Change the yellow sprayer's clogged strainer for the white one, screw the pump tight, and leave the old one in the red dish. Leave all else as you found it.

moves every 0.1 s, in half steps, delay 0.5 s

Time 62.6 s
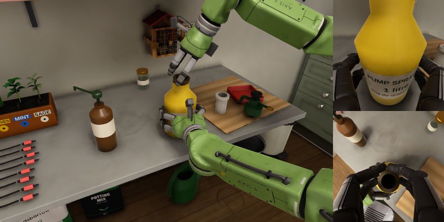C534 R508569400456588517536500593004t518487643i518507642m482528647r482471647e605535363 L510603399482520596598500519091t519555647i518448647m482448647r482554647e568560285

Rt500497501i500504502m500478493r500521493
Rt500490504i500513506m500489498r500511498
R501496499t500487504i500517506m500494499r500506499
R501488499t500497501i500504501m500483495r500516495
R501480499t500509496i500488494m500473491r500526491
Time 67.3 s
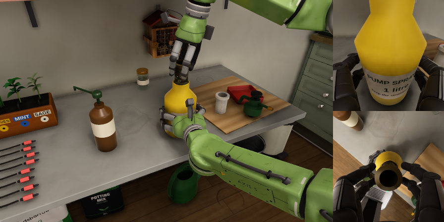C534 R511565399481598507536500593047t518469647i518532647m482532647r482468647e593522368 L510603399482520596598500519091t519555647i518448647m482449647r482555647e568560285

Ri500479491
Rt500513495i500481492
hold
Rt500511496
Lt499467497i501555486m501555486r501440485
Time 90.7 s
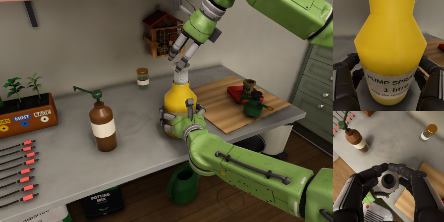C534 R508559401452585520536499593000t519493643i518505642m482528646r482471646e606532362 L510603399482520596598500519091t519555647i518448647m482448647r482554647e568560285

R503522500t500510496i500486494m500481495r500519495
R501516499t500507497i500490496r500519495
R501512499t500500501i500499500m500489498r500511498
Rt500494502i500508503m500498500r500502500
Rt500494502
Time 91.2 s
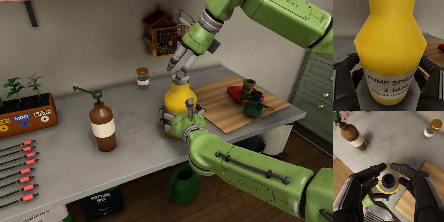C534 R508567401452585520536499593001t519491644i518508643m482529646r482471646e607535362 L510603399482520596598500519091t519555647i518448647m482448647r482554647e568560285

Rt500497501i500505502m500496499r500504499
Rt500505498i500493497m500487497r500513497
Rt500510496i500486494m500480495r500519495
Rt500509496i500487494r500519495
hold
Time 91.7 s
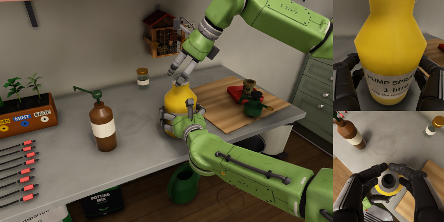C534 R508570401452585520536499593002t519490645i518509644m482529646r482470646e608536362 L510603399482520596598500519091t519555647i518448647m482448647r482554647e568560285

Rt500498501i500502501m500492498r500508498
Rt500494502i500508503m500498500r500502500
hold
Rt500498501i500503501m500494499r500506499
Rt500506497i500492496m500486496r500514496
Rt500510495i500486493m500481494r500520494 Lt499467497i501554486m501555486r501439485
Ri500488495r500519495
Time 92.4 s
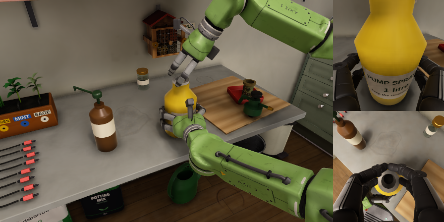C534 R508570401452585520536499593000t519491644i518507643m482529646r482470646e608536362 L510603399482520596598500519091t519555647i518448647m482448647r482554647e568560285

Rt500502499i500496499m500486496r500514496
Rt500495503i500507504m500497500r500503500
Rt500494503i500508503m500498500r500502500
hold
Rt500503499i500496499m500490498r500510498
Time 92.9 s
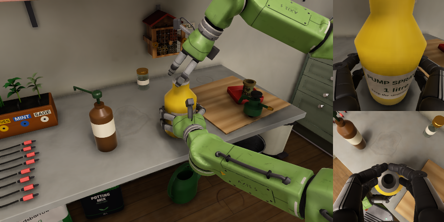C534 R508570401452585520536499593000t519493643i518505642m482528646r482471646e608536362 L510603399482520596598500519091t518555647i518448647m482448647r482554647e568560285

Rt500510496i500487494m500482495r500518495
Ri500486494m500481495r500519495
Rt500506497
Rt500499500i500501500m500491498r500509498
Rt500495502i500507503m500498500r500502500
Rt500494502i500508503
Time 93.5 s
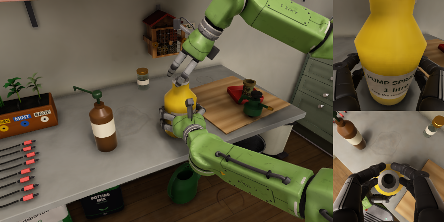C534 R508570401452585520536499593007t519488645i518512645m482529646r482470646e608536362 L510603399482520596598500519091t518555647i518448647m482448647r482554647e568560285

Rt500498501i500503501m500494499r500506499
Rt500506497i500492496m500485496r500514496
Rt500510495i500486493m500480494r500519494
Rt500508496i500488495r500519495
Rt500502499i500496499m500486496r500514497
Rt500495502i500507503m500497499r500503500
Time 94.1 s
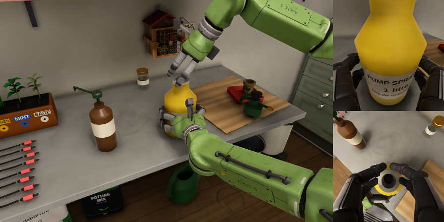C534 R508570401452585520536499593007t519489645i518511645m482530647r482470646e608536362 L510603399482520596598500519091t518555647i518448647m482448647r482554647e568560285

Rt500494503i500508503m500498500r500502500
hold
Rt500500501i500501500m500494499r500506499
Rt500494500i500506501m500497499r500502499
Rt500481501i500519502m500505500r500494500
Rt500472501i500528502m500511500r500489500
